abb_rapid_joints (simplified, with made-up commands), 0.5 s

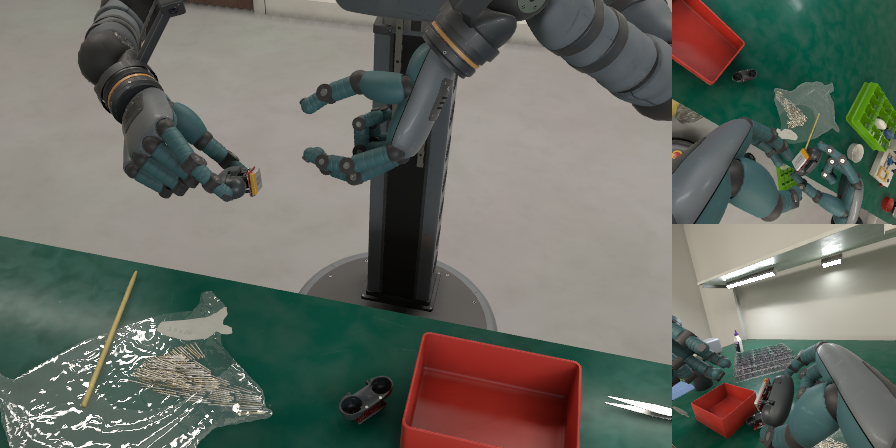R joints 23 48 -21 106 94 -34 9, 494 -96 196, 13 83 -54, 90 13 42, 43, tips 15 7 124, 15 85 125, 6 44 67, -10 42 59, -22 40 54. L joints 58 34 -40 111 73 -81 132, 466 -11 252, 3 -96 -28, -52 -25 82, 31, tips 15 -24 124, 23 -70 126, 6 -70 125, -10 -40 66, -21 -39 60. Torso joints 663. Camera 1031 161 651, -72 -20 -66, -26 97 -1
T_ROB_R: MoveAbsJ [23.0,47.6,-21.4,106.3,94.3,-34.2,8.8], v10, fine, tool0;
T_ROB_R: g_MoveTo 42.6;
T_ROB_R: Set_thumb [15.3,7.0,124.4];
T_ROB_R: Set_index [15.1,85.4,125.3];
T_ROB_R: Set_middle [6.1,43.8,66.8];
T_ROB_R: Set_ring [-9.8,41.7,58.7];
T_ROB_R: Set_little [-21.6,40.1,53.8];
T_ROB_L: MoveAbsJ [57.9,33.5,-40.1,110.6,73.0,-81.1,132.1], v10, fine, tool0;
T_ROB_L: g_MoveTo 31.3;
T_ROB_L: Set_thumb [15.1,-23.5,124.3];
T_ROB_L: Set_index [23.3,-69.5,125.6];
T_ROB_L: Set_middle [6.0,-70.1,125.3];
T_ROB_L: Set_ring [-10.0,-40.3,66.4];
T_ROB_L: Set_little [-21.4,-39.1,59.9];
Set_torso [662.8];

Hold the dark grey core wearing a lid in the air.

T_ROB_R: MoveAbsJ [12.4,51.5,-14.5,116.7,90.6,-22.1,18.7], v100, fine, tool0;
T_ROB_R: g_MoveTo 27.9;
T_ROB_R: Set_thumb [15.2,12.0,124.5];
T_ROB_R: Set_index [15.8,80.1,125.4];
T_ROB_R: Set_middle [6.1,43.8,67.3];
T_ROB_R: Set_ring [-9.8,41.7,58.4];
T_ROB_R: Set_little [-21.4,40.2,53.8];
T_ROB_L: MoveAbsJ [55.2,29.5,-41.5,111.3,68.0,-77.5,140.0], v80, fine, tool0;
T_ROB_L: g_MoveTo 31.2;
T_ROB_L: Set_thumb [14.7,-24.1,124.5];
T_ROB_L: Set_index [23.2,-69.5,125.9];
T_ROB_L: Set_middle [6.0,-70.3,125.4];
T_ROB_L: Set_ring [-10.0,-40.3,66.5];
T_ROB_L: Set_little [-21.2,-39.1,60.0];
